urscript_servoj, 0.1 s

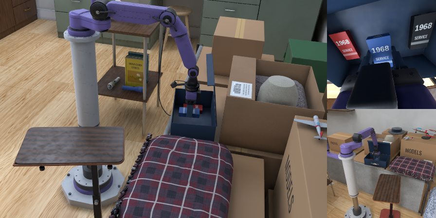R joints 23 -28 87 70 0 22 -3, 543 -12 654, 1 0 -100, 14 -99 0, 53. Camera 715 -1478 1565, -17 83 -52, 97 23 5
servoj([0.3994, -0.4943, 1.5202, 1.2252, -0.0041, 0.3913, -0.0443])
rq_move(111)

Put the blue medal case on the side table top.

servoj([0.4185, -0.5183, 1.3675, 1.3626, -0.0034, 0.4112, -0.0393])
rq_move(138)
